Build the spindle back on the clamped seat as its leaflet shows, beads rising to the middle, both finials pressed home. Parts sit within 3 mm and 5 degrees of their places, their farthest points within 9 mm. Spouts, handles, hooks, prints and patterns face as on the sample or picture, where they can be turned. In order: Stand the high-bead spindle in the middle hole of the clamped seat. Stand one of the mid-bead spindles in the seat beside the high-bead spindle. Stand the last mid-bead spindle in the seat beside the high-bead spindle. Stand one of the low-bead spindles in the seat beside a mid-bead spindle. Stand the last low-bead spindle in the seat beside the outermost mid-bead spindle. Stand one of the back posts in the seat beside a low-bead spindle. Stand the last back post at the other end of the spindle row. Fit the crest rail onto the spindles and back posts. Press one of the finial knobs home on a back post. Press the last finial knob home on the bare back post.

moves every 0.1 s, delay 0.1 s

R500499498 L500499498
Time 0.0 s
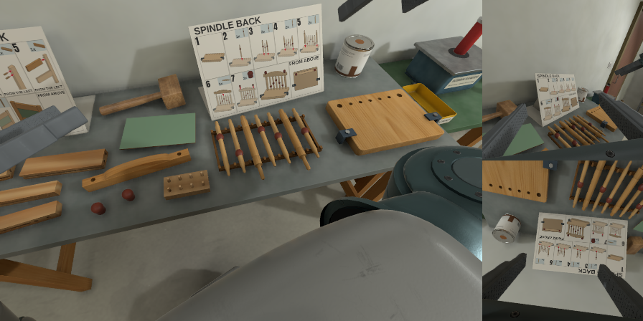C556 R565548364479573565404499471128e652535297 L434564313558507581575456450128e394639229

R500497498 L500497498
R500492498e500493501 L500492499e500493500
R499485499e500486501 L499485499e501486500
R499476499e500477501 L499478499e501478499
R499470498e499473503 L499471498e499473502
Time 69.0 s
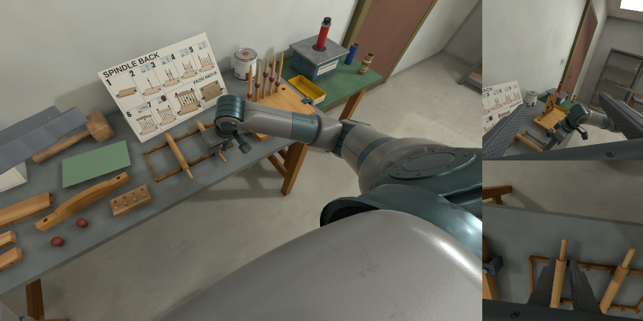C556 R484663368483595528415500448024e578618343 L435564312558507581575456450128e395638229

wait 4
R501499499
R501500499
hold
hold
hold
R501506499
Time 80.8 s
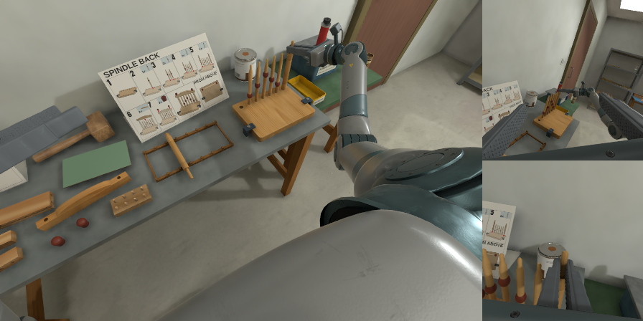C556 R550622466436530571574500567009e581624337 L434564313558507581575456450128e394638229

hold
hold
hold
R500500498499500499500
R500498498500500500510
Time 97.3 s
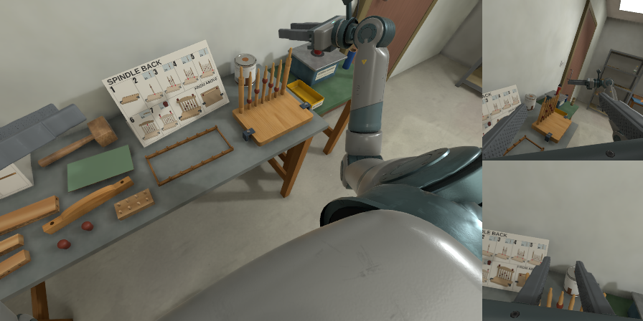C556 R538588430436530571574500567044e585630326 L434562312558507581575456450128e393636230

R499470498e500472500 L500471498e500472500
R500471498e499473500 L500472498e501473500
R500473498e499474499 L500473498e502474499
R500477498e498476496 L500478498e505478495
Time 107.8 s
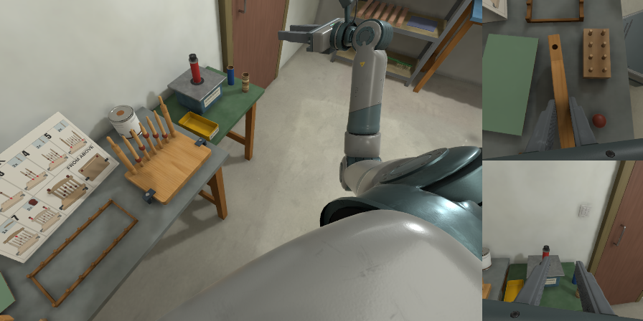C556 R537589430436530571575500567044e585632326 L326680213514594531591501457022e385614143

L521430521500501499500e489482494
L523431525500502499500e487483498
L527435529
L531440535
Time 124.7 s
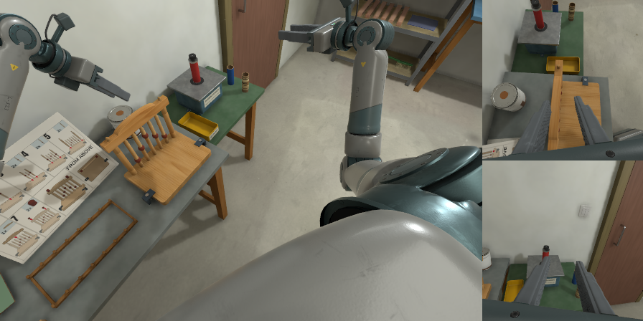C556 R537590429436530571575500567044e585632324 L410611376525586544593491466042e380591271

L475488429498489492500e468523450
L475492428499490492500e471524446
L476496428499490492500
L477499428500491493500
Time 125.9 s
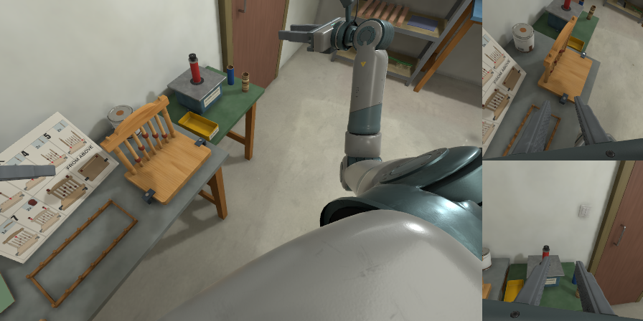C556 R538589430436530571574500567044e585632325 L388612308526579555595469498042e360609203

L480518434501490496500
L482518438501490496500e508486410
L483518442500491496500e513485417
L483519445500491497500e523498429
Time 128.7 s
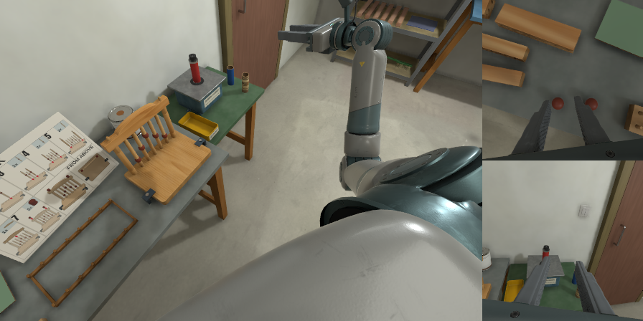C556 R537590430436530571575500567044e585632326 L329685177466594504507498600042e424627129

hold
L499501497
hold
hold
hold
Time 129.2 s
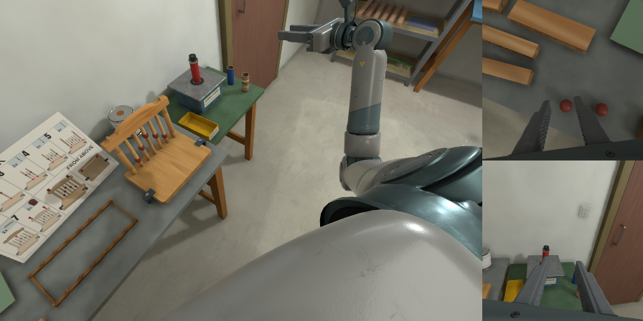C556 R537590430436530571575500567044e585632326 L328686176466594502505500600042e424628130

hold
hold
L501500500
L501500501
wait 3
L501507500500499500500
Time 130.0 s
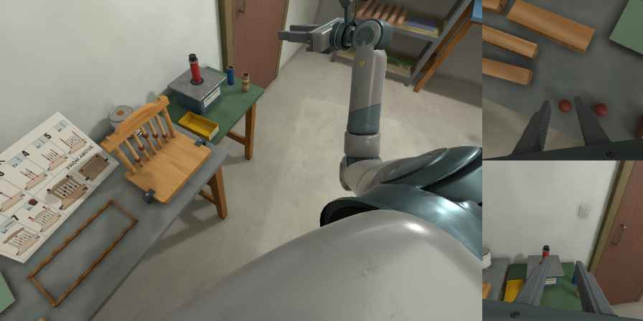C556 R537590430436530571575500567044e585632326 L329686177466594502505500600042e423628130

L501515500
L502526500
L501531500
L502531500
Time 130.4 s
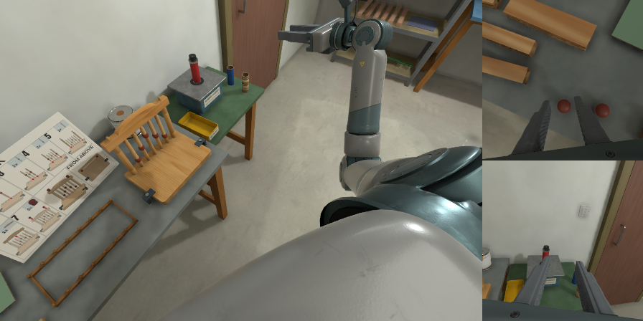C556 R537590430436530571575500567044e585632326 L329693177466594502505500600042e425630132

L501526500
L501517500
hold
hold
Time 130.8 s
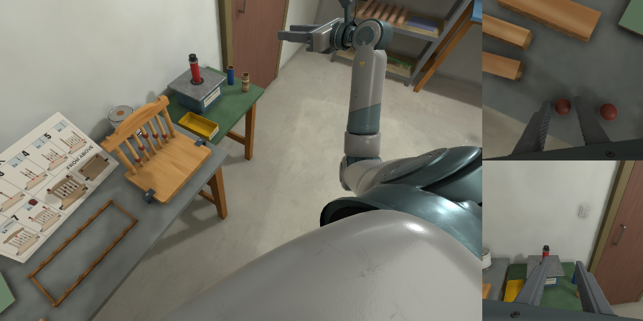C556 R537590430436530571575500567044e585632326 L329700177466594502505500600042e426632134

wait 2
L500499499500500500460
L500499499500500500460
L500499499500500500460
L500499499500500500490
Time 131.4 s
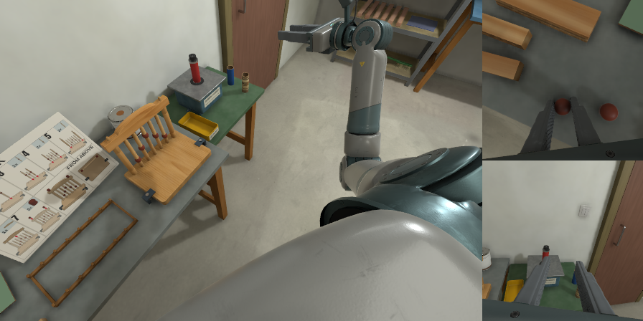C556 R537590430436530571575500567044e585632326 L329700177466594502505500600026e426632134

L501495499500500500490
L501486499500500500490
L503474507500502500500
L506463520500505500500
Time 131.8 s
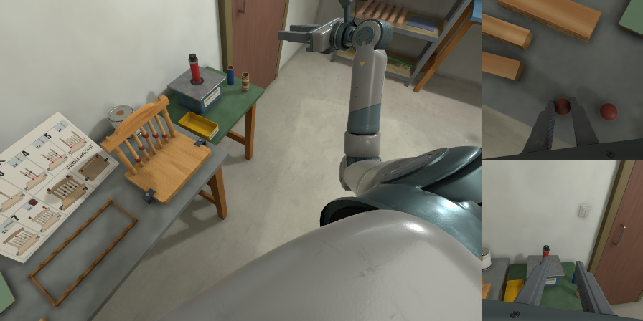C556 R537590430436530571575500567044e585632326 L329698177466594501505500600026e425631133

L511460537500509500500
L516464552500514500500e483499505
L519470563500517500500
L521475569500519499500
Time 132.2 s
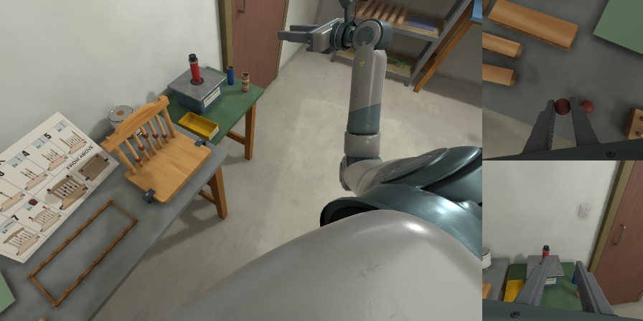C556 R537590430436530571575500567044e585632326 L332686189466594505515501599026e421630134

L521478571500520499500
L521480572501521499500
L522481572501522499500
L522481572501522500500
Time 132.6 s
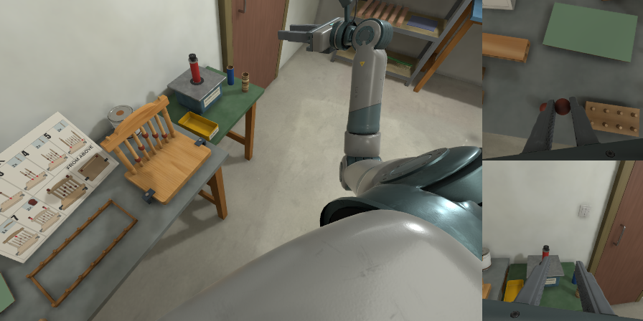C556 R537589430436530571575500567044e585632326 L339678213468594512537501593026e411631140

L523481572501523500500
L523482572501524499500
L523482572501524499500e463503541
L523482572501524499500e464503546
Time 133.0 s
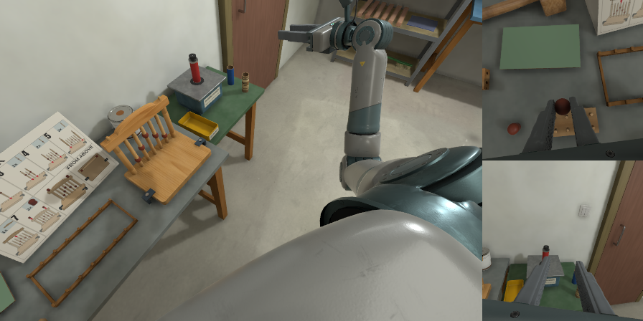C556 R537589430437530571575500567044e585632326 L346673236472594520560501580026e399631151

L523481572501525500500e466503550
L524481572501525500500e467502554
L524481572501526500500e469502557
L524481572501526499500e464494557
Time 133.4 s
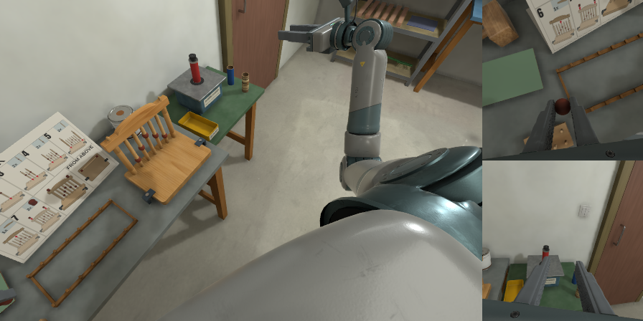C556 R537590430437530571575500567044e585632325 L354667260479594526579501561026e388633167

L524480571501526499500e463487557
L524480570500525499500
L525479570501525500500
L525479570501525500500
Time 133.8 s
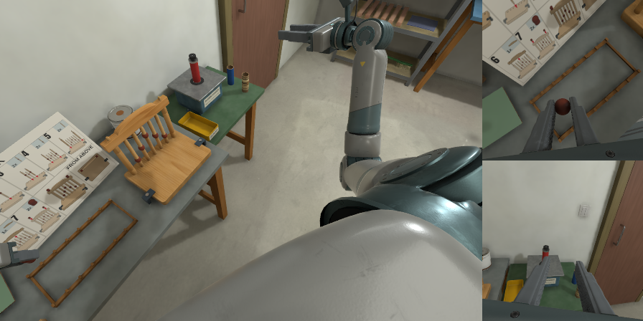C556 R537590430437530571575500567044e585632325 L362661284488594531594501535026e377629187

L526477570501526500500
L526477569501526499500e482481568
L526476568501526499500e484478568
L526476567501525500500
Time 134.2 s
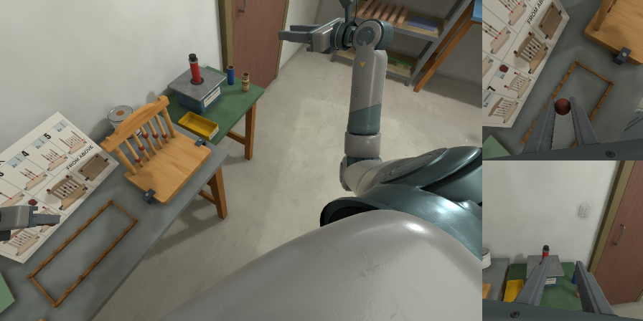C556 R537590430437530571575500567044e585632325 L370654307497594533600500507026e372625209

L526475567501524500500
L527474566501524500500
L527472566501524500500
L527471565501524500500
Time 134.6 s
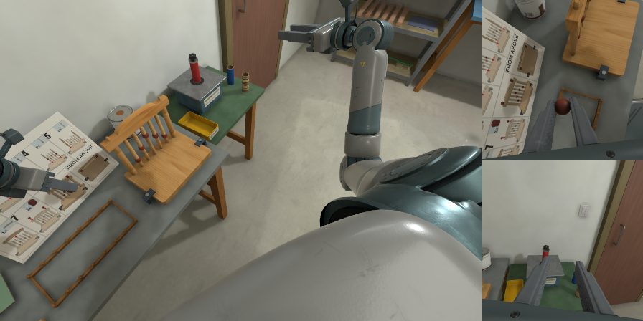C556 R538590430437530571575500567044e585632325 L380645332508594533597500476026e371617232

L527471563501523500500
L525472559501521500500e516469566
L522475550501518500500
L517481537501513500500
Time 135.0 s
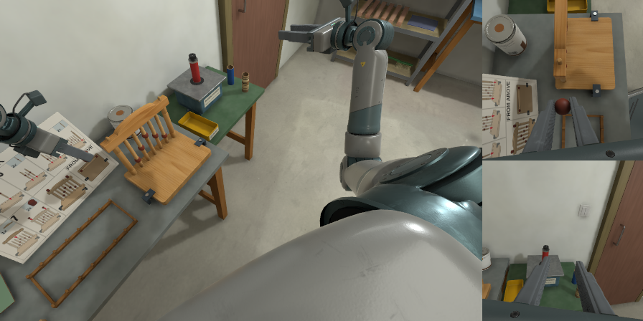C556 R538590429437530571575500567044e585632324 L387638350516594530589500454026e376607253

L510487523501508500500
L505493510
hold
L500498499
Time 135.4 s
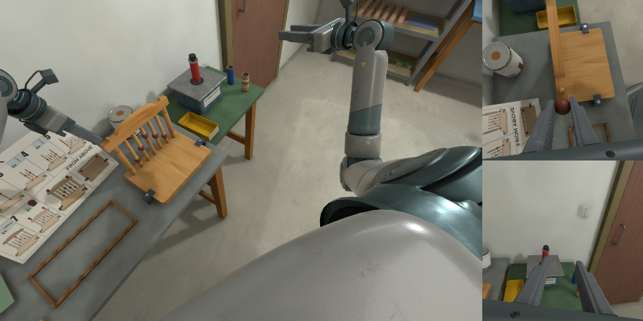C556 R538590429436530571575500567044e585632324 L391634358518594529584500446026e377604259

hold
hold
hold
hold
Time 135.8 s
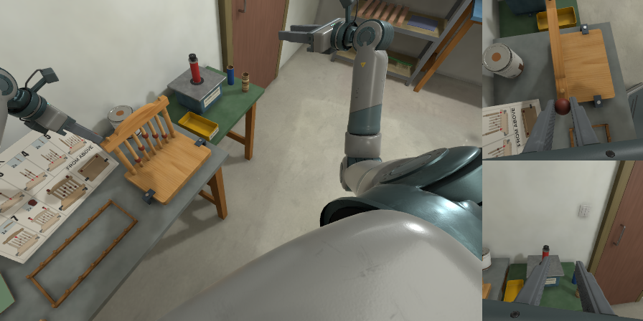C556 R538590429436530571575500567044e585632324 L391634358518594529584500446026e378604260

L499499498
L499499497
hold
hold
hold
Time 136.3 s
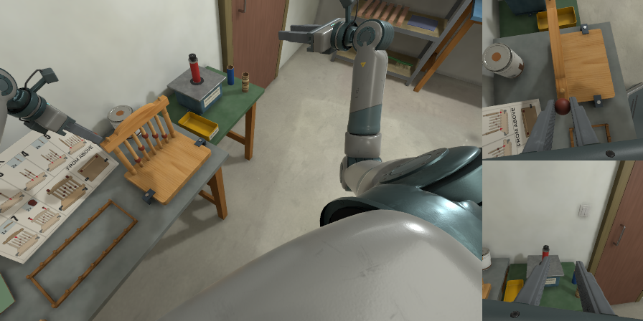C556 R538590429436530571575500567044e585632324 L391634358518594529584500446026e377604259

L504500504
L508501510
L512502515
L512503516
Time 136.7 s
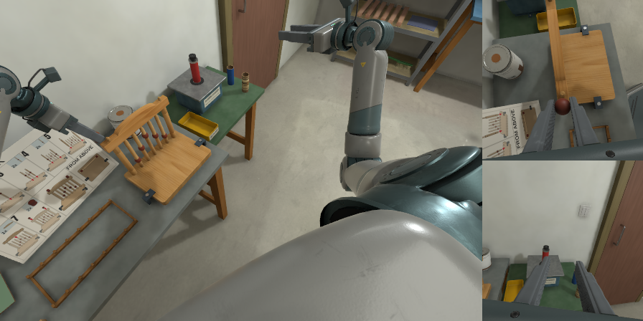C556 R538590429436530571575500567044e585632325 L393634360519594529584500446026e379603262

L509504511
L504505506
L501506501
L499508499
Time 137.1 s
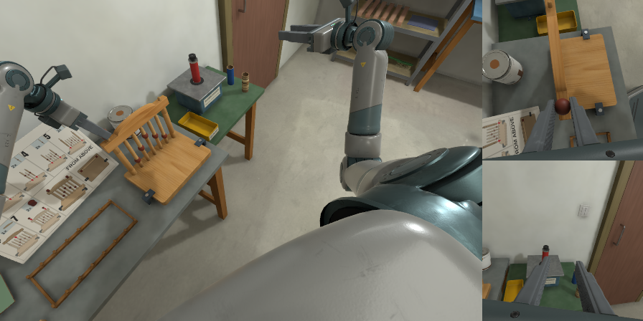C556 R538590429436530571575500567044e585632324 L395636364518594529584500446026e381603264

L500509498
L500511499
L501513499
L500515498
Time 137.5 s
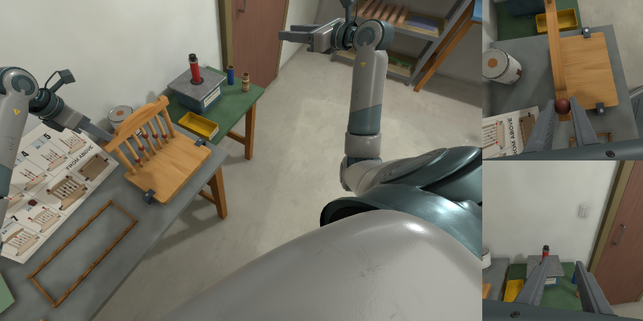C556 R538590429436530571575500567044e585632324 L395640364518594529584500446026e381604264

L500517497
L499522497e506510499
L499523497
hold
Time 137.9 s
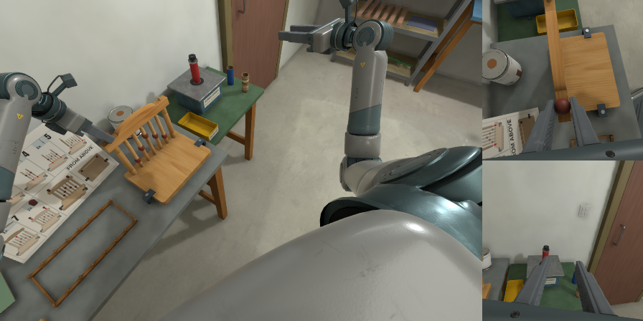C556 R537590430436530571575500567044e584632325 L394642365519593531584501446027e381606264

hold
L499512497498500501500
hold
hold
L500505497
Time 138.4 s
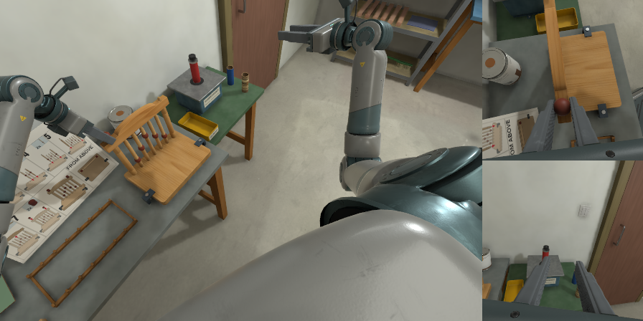C556 R537590430436530571575500567044e584632325 L394643365518594530584501446026e382606263

L500500498
L500498498
L500497498
hold
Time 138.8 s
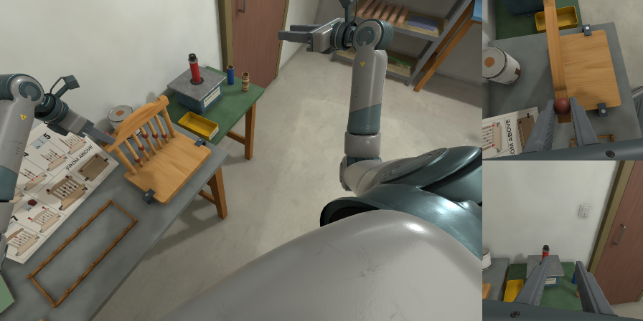C556 R537590430436530571575500567044e585632325 L395643364518594529584500446026e382606263

hold
L500501498
L499504498
L499502498
L499500498500500500516
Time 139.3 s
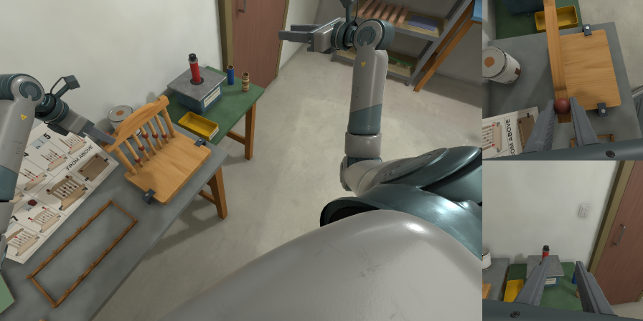C556 R538589429436530571575500567044e585632325 L395643364518594529584501446026e382606263

hold
hold
hold
L500497498
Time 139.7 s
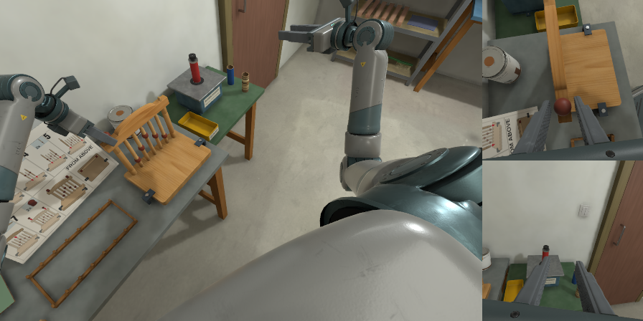C556 R538590429436530571575500567044e585632324 L395643364518594529584501446042e382606263

L500491498
L500482499
L499466498
L497453495500499500503e495481510
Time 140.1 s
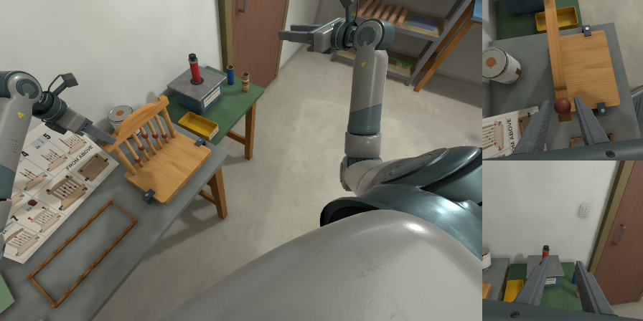C556 R538590429436530571575500567044e585632324 L395638364518594529584501446042e381604264

L489454482500494499500e487486497
L478465467500488498500e474490479
L467482454500482498500e467499460
L459495448500478498500e468507451
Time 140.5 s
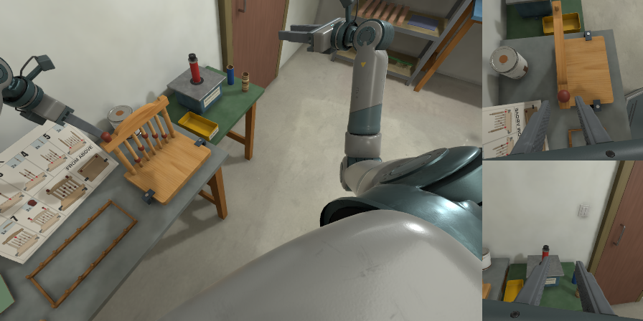C556 R537590429436530571575500567044e585632324 L389626356515594531590500455045e374600258

L455505446500476499500e475514448
L453511447500475501500
L452514449500474502500
L452516449500473503500
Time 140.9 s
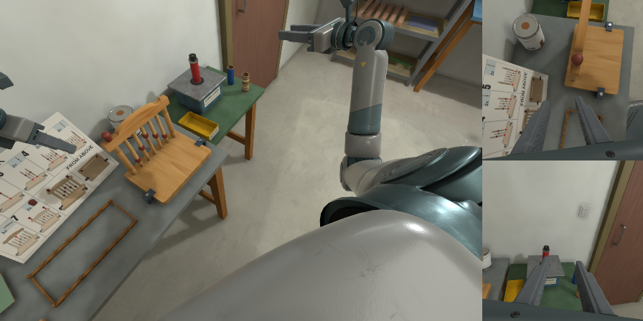C556 R538590429436530571575500567044e585632325 L374629339506594535598500482045e366605241

L452516448499472502500
L454516448499471502500
L459514451499473500500e488502454
L467512456499476499500e488498459
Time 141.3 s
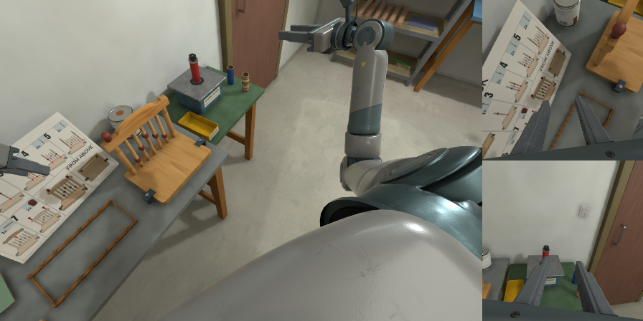C556 R538590430436530571575500567044e585632325 L359634323493594534599502514045e362608224

L476508466499481499500e491497469
L485506477500487499500
L493503487500493499500
hold
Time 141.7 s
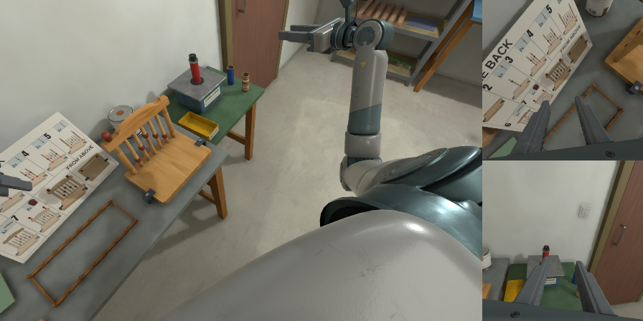C556 R538590430436530571575500567044e585632325 L353636314489594532595501531045e360608215

hold
hold
B500499500
B504491500
B510478500
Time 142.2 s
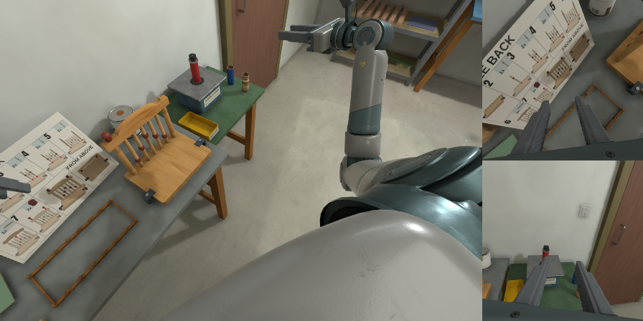C556 R538589430436530571575500567044e586632326 L353637314489594532595500532045e360608215

B517464499
B521455499
B521455499
B517463499
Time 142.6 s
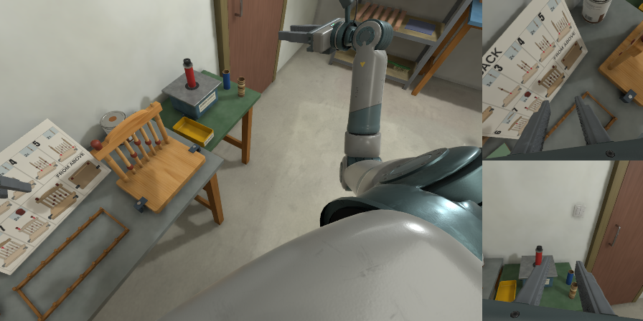C556 R538590430437530571575500566044e587632328 L353637315489594532595500532045e362608218

B510478499
hold
hold
hold
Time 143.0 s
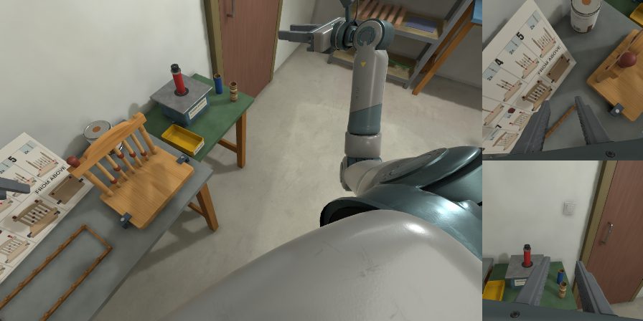C556 R537590428436530571574500567044e584632323 L352636312489594532595501532045e358608211

hold
hold
hold
hold
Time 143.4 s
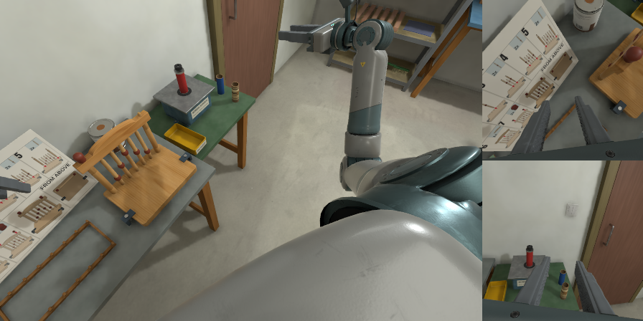C556 R538590430436530571575500567044e585632325 L353637314489594532595500532045e360608215

hold
hold
L499499498
hold
